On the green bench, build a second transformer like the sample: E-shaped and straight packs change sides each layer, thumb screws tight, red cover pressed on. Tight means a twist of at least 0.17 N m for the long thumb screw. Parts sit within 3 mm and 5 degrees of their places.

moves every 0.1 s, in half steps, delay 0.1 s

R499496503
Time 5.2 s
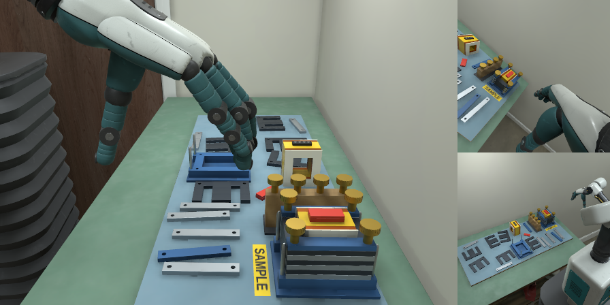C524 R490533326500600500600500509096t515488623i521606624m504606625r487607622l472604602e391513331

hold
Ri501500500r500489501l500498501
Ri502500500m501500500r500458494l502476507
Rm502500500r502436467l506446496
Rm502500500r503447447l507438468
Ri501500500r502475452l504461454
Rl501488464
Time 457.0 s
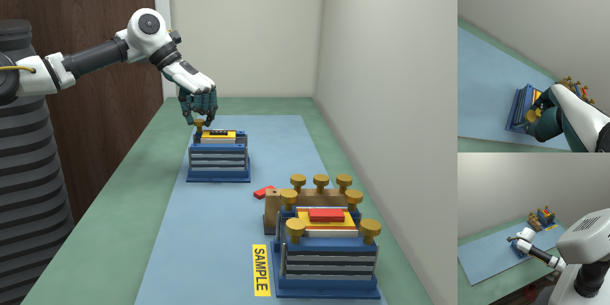C524 R484570449500600500596500471016t516524624i515566625m507545570r490542562l479540556e387540427

Rt484507500i515493500
Rt490509500i510492500
Rt499511499i501490498
Rt508514498i494487496
Rt512514498i492485495
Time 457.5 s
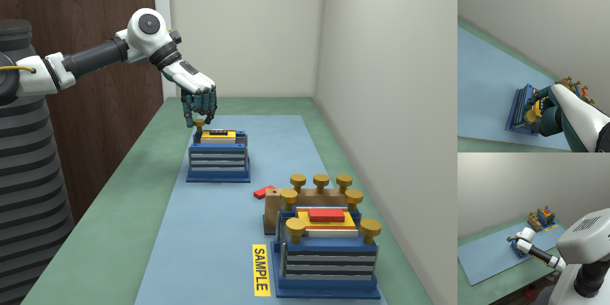C524 R484570449500600500596500471004t500532624i531559625m507545570r490542562l479540556e387540427

Rt513508499i494489496
Ri494489496
Rt513508498i493489495
Rt513510497i493489495
Rt513511496i493488494
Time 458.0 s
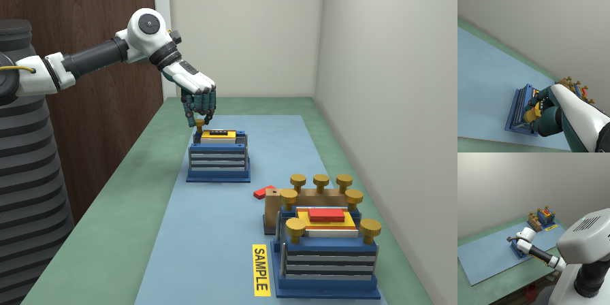C524 R484570449500600500596500471004t505533624i527558626m507545570r490542562l479540556e387539427

Rt513513495i494488494
Ri495487495
Rt511516495i497486495
hold
Rt503499500i497502500
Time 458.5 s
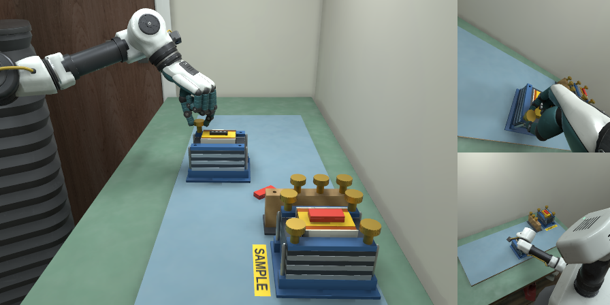C524 R484570449500600500596500471010t513528624i518562625m507545570r490542562l479540556e387540427

Rt503496500i498505500
Rt501495500
Rt496497500i504503500
Rt488501500i510499500
Rt484506500i514495500
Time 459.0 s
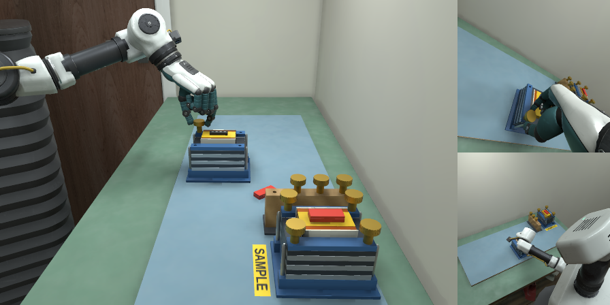C524 R484570449500600500596500471017t516524624i516567625m507545570r490542562l479540556e387540427

Rt486508500i512493500
Rt495509499i505491499
Rt505512499i497488498
Rt511515498i492485496
Rt513509499i493488496
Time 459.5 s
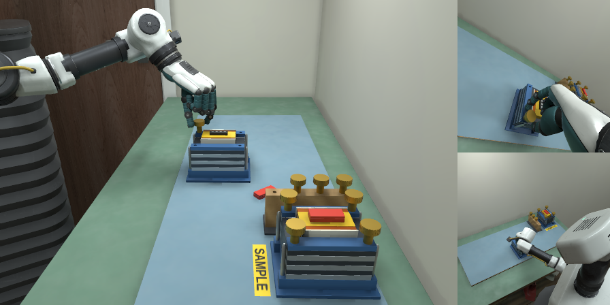C524 R484570449500600500596500471002t501534624i530557625m507545570r490542562l479540556e387540427

Ri494489496
R498498501t513509498i494489495
Rt513510497
Rt513511496i493488494
Rt513512496
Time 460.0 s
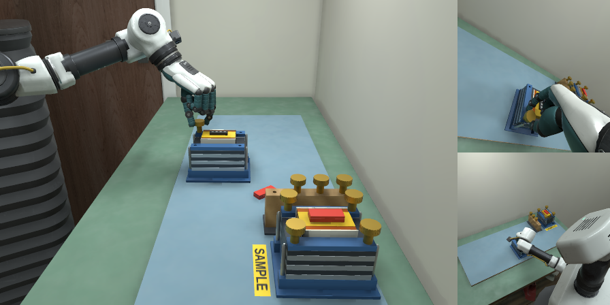C524 R484570449500600500596500471005t505532625i526559626m507545570r490542562l479540556e387539427

Ri494487494
Rt511515495i495486495
Rt510516495
Rt504500499i497501500
Rt502497500i500504500
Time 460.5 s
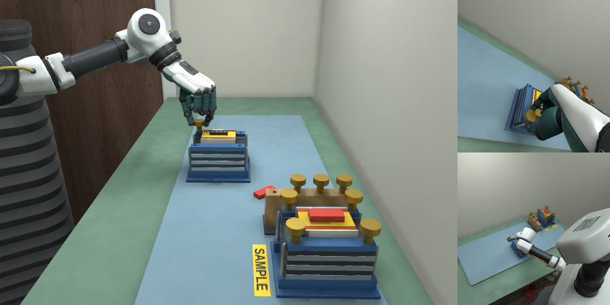C524 R484570449500600500596500471010t515528625i515562626m507545570r490542562l479540556e387540427

Rt501495500i499505500
Rt498497500i502504500
Rt491499500i508501500
Rt485504500i513496500
Rt485507500i514493500
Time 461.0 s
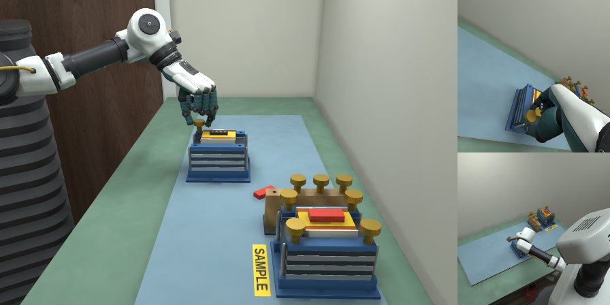C524 R484570449500600500596500471017t513524624i518567626m507545570r490542562l479540556e387540427

Rt492509499i508492499
Rt502511499i500489498
Rt509514498i493486496
Rt511514498i492485495
Rt512508499i493489496
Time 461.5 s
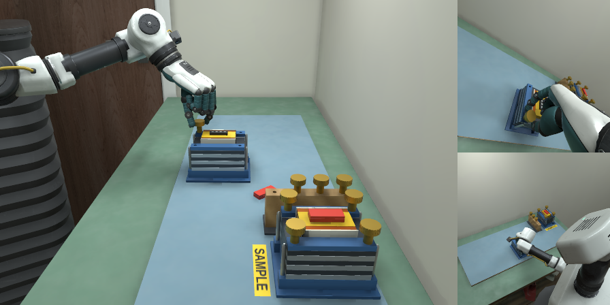C524 R484570449500600500596500471001t502534624i529557625m507545570r490542562l479540556e387540427

Rt513508499
Rt513509498i494489495
Rt513511497i494489495
Rt513512496i494488494
Rt513513495i494487494
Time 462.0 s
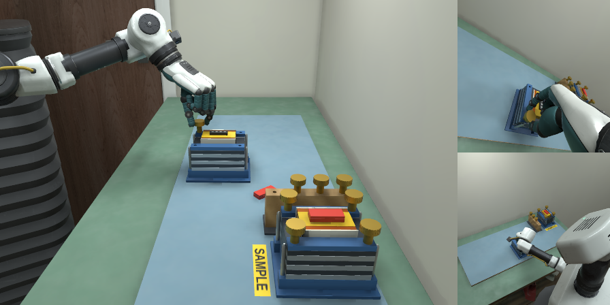C524 R484570449500600500596500471006t507531625i524560626m507545570r490542562l479540556e387539427

Ri495486495
Rt510516495
hold
Rt503498500i498503500
Rt502495500i498505500
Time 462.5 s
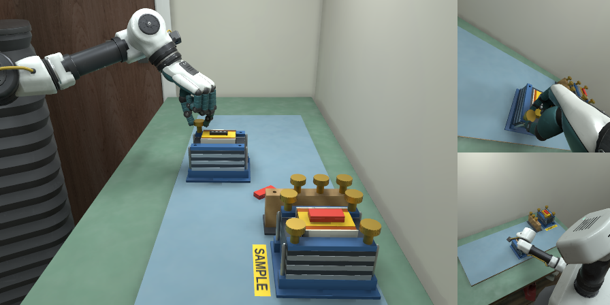C524 R484570449500600500596500471010t515528624i516562626m507545570r490542562l479540556e387540427

Rt500495500i499505500
Rt494498500i505503500
Rt487502500i512498500
Rt484507500i515494500
Rt488508499i511492499
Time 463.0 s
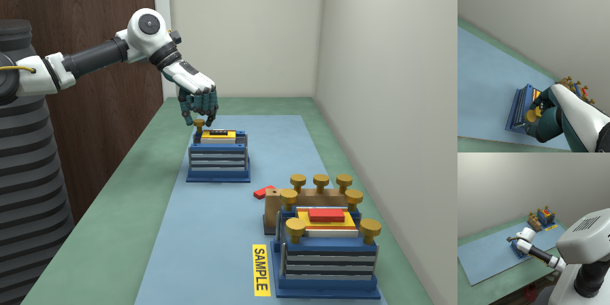C524 R484570449500600500596500471017t510524625i520567626m507545570r490542562l479540556e387540427

Rt498510499i503491498
Rt507513499i495487497
Rt512515498i492485495
Rt512509499i493489496
Rt513508499
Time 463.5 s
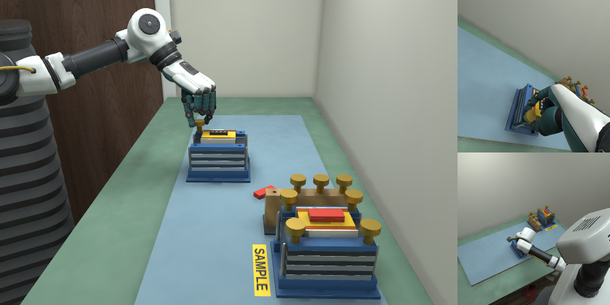C524 R484570449500600500596500471001t502535624i529557625m507545570r490542562l479540556e387540427

Rt513509498i494489495
Rt513510497i494489495
Rt512511496i493488495
Rt512513496i493488495
Rt512514495
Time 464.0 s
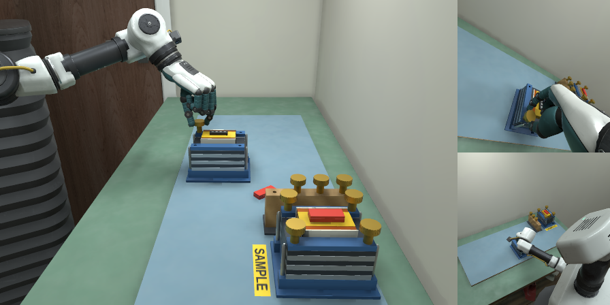C524 R484570449500600500596500471007t507531624i524560626m507545570r490542562l479540556e387539427

Ri497486495
Rt510516495
R499498503t504499500i497502500
Rt503496500i498505500
Rt501496500i498505500
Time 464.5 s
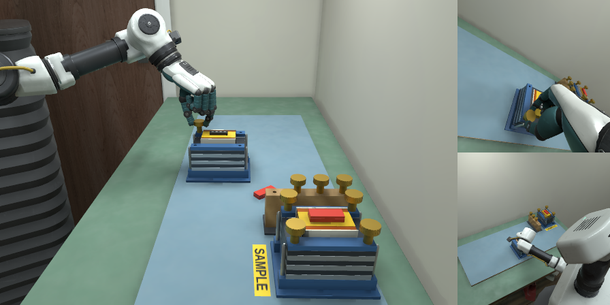C524 R484570449500600500596500471011t515528625i516562626m507545570r490542562l479540556e387540427

Rt497497500i502503500
Rt490500500i509500500
Rt484505500i514496500
Rt485508499i514493499
Rt493509499i507492499
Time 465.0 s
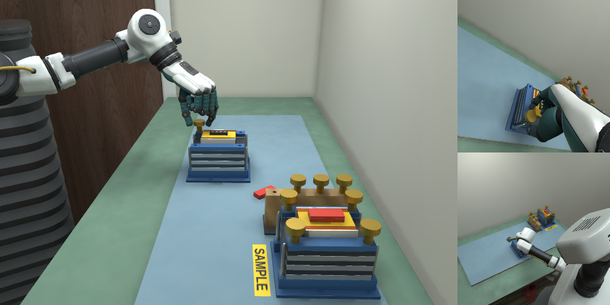C524 R484570449500600500596500471015t507525625i524566626m507545570r490542562l479540556e387540427

Rt503512499i498489498
Rt510514498i492485496
Rt514509499
Ri494489496
Rt513508499i494489496
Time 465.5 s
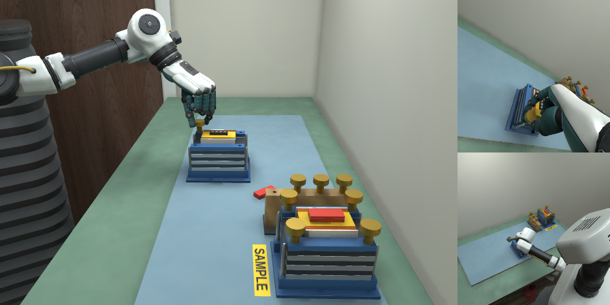C524 R484570449500600500596500471001t502535624i528557625m507545570r490542562l479540556e387540427

Rt512510498i493489495
Rt512511497
Rt513512496i494488494
Rt512513495i494487494
Rt512515495
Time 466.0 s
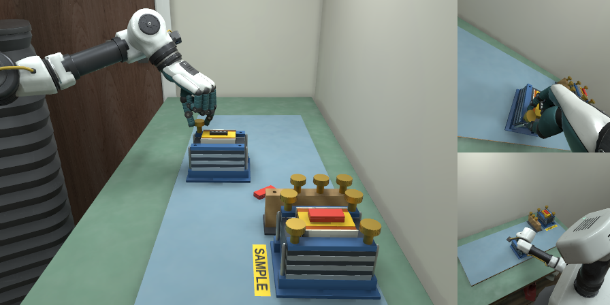C524 R484570449500600500596500471007t507530625i523560626m507545570r490542562l479540556e387540427

Rt511516495i497486495
Rt505500500i498501500
Rt503498499i498503500
Rt502495499i499505500
Rt499496500i500504500
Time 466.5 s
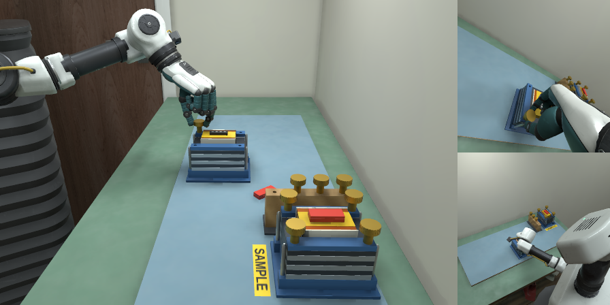C524 R484570449500600500596500471012t515527624i516564626m507545570r490542562l479540556e387540427

Rt492498500i506502500
Rt486503500i512497500
Rt485507500i515493500
Rt490509500i510492500
Rt499511500i501490499
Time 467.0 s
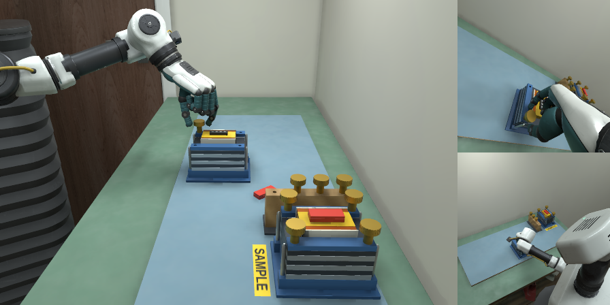C524 R484570449500600500596500471013t504526624i527564626m507545570r490542562l479540556e387540427

Rt508514499i494487497
Rt512515498i492485495
Rt513508499i494489496
hold
Ri494489495
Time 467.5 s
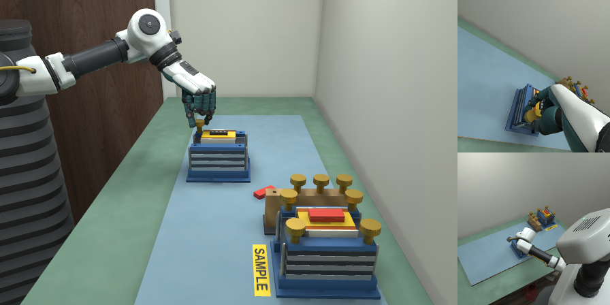C524 R484570449500600500596500471001t502535624i528557626m507545570r490542562l479540556e387540427

Rt511510498
Rt511510497i494489495
Rt511511497
Ri495488495
Rt511513497
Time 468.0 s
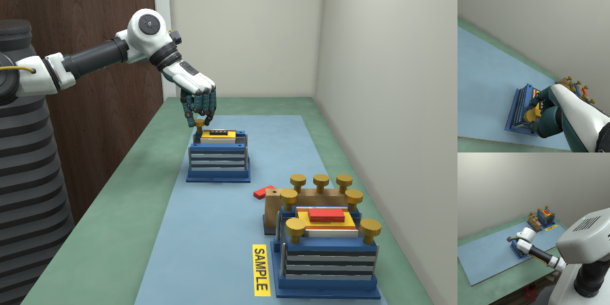C524 R484570449500600500596500471006t507531624i524560626m507545570r490542562l479540556e387540427

Rt510513496i496487495
Rt500498499i499502499
Rt497496499i501504499
Rt497496500i503504500
Rt496498500i504502500
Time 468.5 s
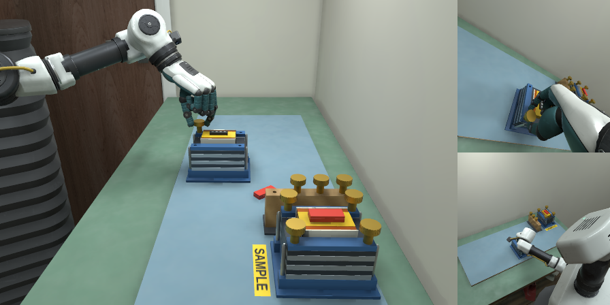C524 R484571449500600500596500471012t507527624i522563625m507545570r490542562l479540556e387540427

Rt494502500i506498500
Rt493505500i507496500
Rt494505500i506495500
Rt500507500i501493499
Rt507511499i495489497
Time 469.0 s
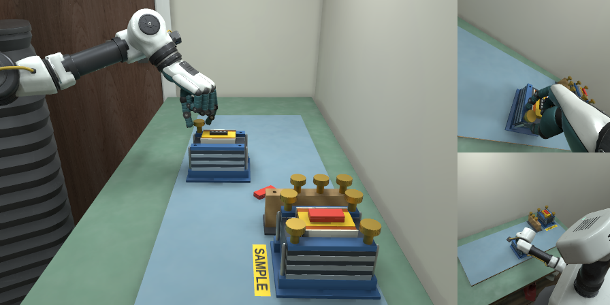C524 R484570449500600500596500471009t500529624i531561625m507545570r490542562l479540556e387540427

Rt511515498i491485495
Rt513509499i493489496
Ri494490497
hold
hold
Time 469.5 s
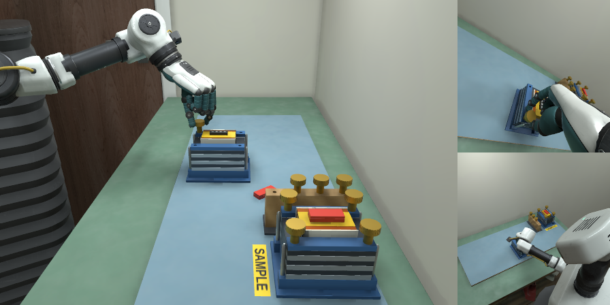C524 R484570449500600500596500471003t504534624i527557625m507545570r490542562l479540556e387540427

Ri496489496
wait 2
Rt510510498
hold
Rt507513497i495487495
Rt502508498i498493497
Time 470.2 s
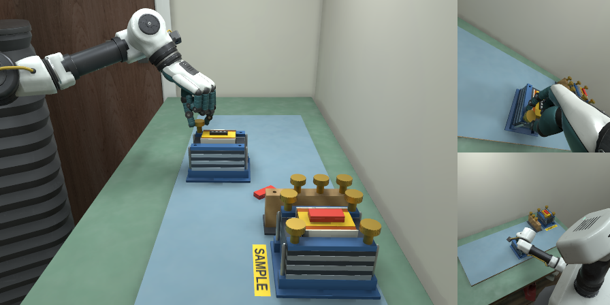C524 R484570449500600500596500471004t505532625i527558626m507545570r490542562l479540556e387540427

Rt496500499i502500499
Rt495497500i504503500
Rt499495500i501505500
Rt505493500i494507500
Rt512493500i489507500
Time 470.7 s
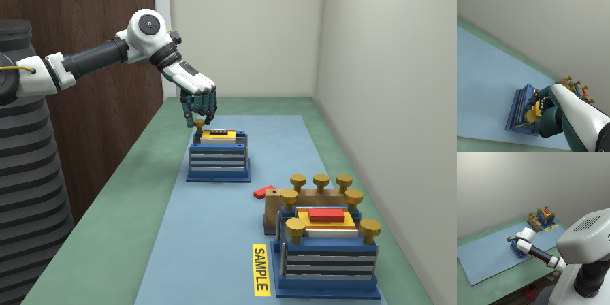C524 R484570449500600500596500471007t500530624i530560625m507545570r490542562l479540556e387540427

Rt513495500i488505500
Rt499501500i501500500
Rt503501500i497502500m499499504r500500502l500500501
Rt503501500i497502500l500498503
Rt506497500i495504500m499499504
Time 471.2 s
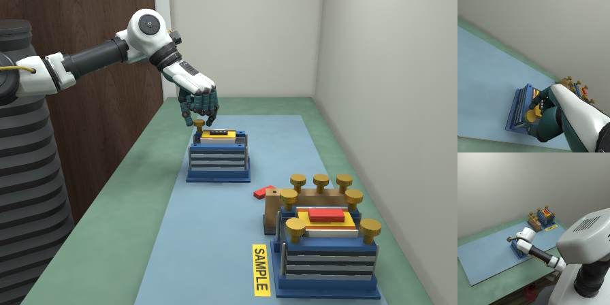C524 R484570449500600500596500471015t509525624i521567625m507545570r490542563l479540556e387540427

Ri497503500m500499502r500499501l500499503
Rr500499501
hold
Rr500499501
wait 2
R498480501t500498500i500502500
R501462497500502500500
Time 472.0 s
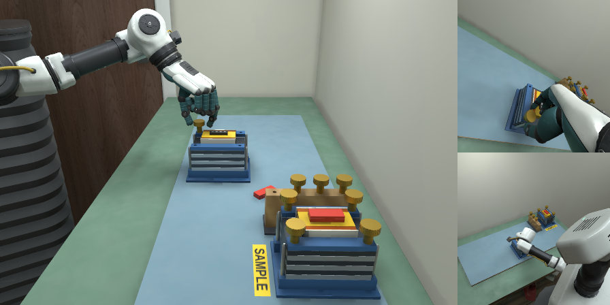C524 R484570449500600500596500471019t515523624i515571625m506543574r490540566l478539560e387540427

R513452478500512500500
R528458454500522500500
R541474432500530500500
R549488418500534500500
R548498416500534500500
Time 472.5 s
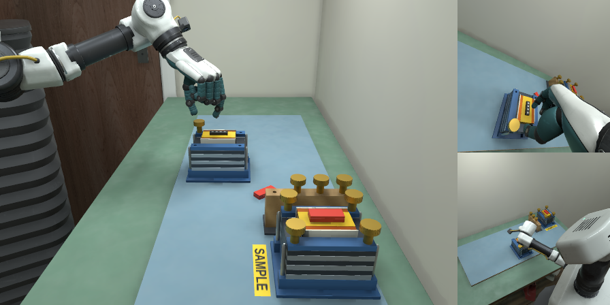C524 R489562441500600500591500460022t515521624i516573625m506543574r490540566l478539560e394535422

R547500423499530498500
R534516441497526499500
R524528460497520499500
R510524481500512500500
hold
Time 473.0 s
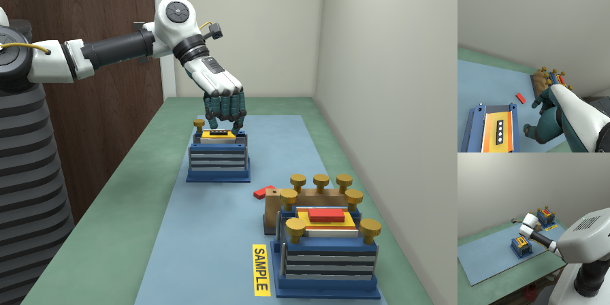C524 R499566424500600500579500439022t515521624i516573625m506543574r490540566l478539560e401530420

hold
R496496501497500499500
hold
hold
hold
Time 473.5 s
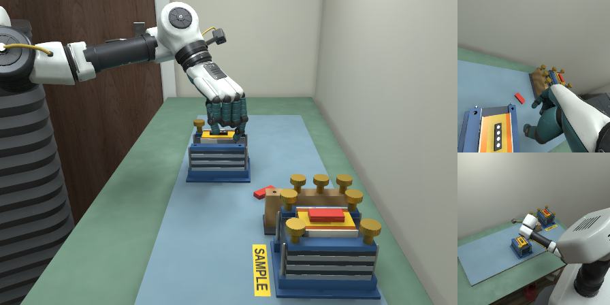C524 R500567423500600500578500437022t515521624i516573625m506543574r490540566l478539560e402530421

B502496500
B507484500
B513471501
B516463501
R511506494 B515463501
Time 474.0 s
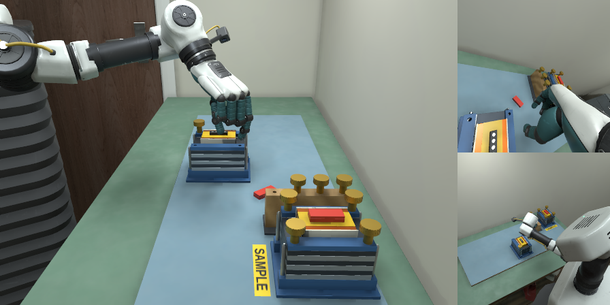C524 R504566420501600499578499437022t515521624i516573625m506543574r490540566l478539560e407530417

B511474500
hold
hold
hold
hold
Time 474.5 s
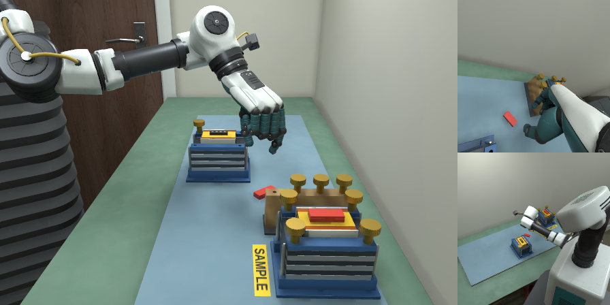C524 R515568411500600500578500437022t515521624i516573625m506543574r490540566l478539560e416530409

hold
hold
hold
hold
hold
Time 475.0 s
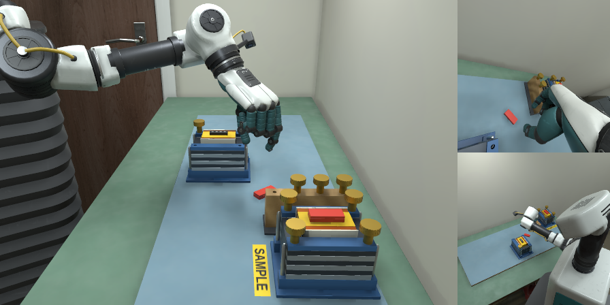C524 R515568411500600500578500437022t515521624i516573625m506543574r490540566l478539560e416530409

hold
hold
R515496471500512500500
R532496442500524500500
R547494419500534500500
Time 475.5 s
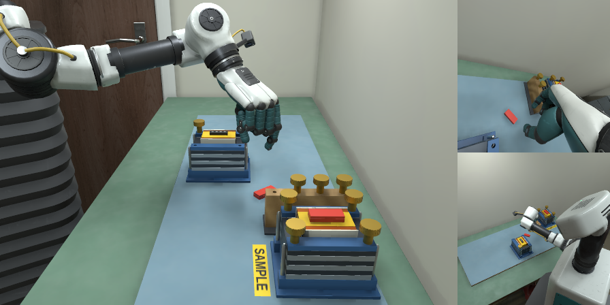C524 R515567410500600500576500435022t515521624i516573625m506543574r490540566l478539560e417529410

R551494413500538500500
R549494418500538500500
R541494430499532498500
R530498447499524498500
R517504464497516499500
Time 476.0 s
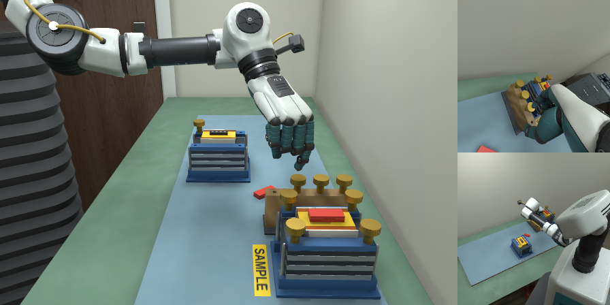C524 R527567391499600501554501416022t515521624i516573625m506543574r490540566l478539560e432520415

R507504483
hold
hold
hold
hold
hold
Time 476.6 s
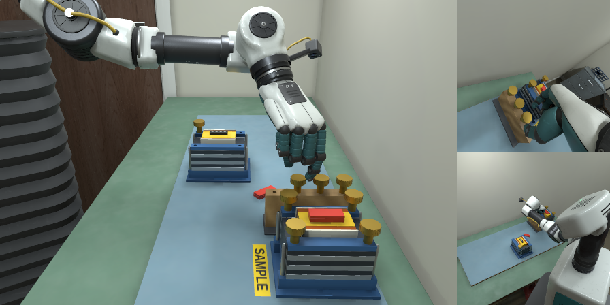C524 R530568386500600500548500412022t515521624i516573625m506543574r490540566l478539560e437516419

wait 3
R496494499
hold
hold
R494504502502502499500
R494512502
R494520502
R494520502
R497512503
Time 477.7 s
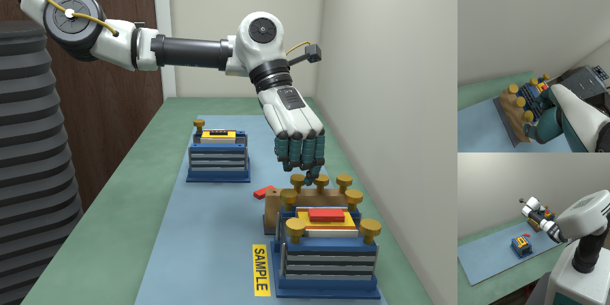C524 R530571385500600501547501412022t515521624i516573625m506543574r490540566l478539560e437516419

R496502501
hold
Rt500506500i499494500
Rt500502500i500497500
Rt500507499i500494499m500500499r500500499l501500499
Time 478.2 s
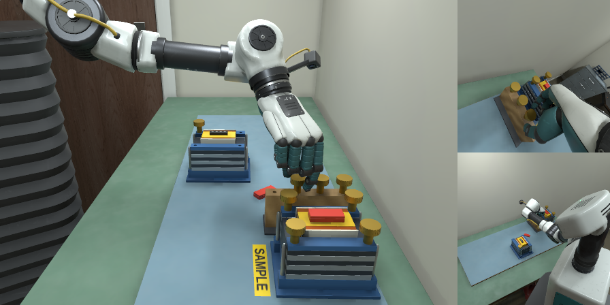C524 R530573386500600501547501412018t515523624i515571626m506543574r490540566l478539560e437516420

Rt500504500i500494500m500501500r500500501l501500500
Ri500496500m500501500
Rt500502500i500497500m500500501r500500501
Rt500503500i500501500
Rt500499500i500499500
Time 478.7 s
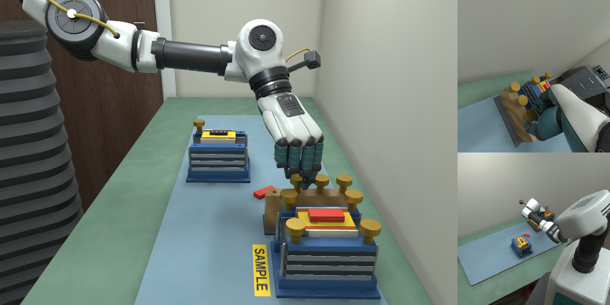C524 R530573386500600501547500412012t515528624i515566625m506544574r490540566l479539560e437516420

Rt500504499i500494499m500500499r500500499l500500499
Rt501505499i501492498m500500497r500500497l500500497
hold
Rt500506499m500500497r500500497
Rt500507499m500500497r500500497l501500497
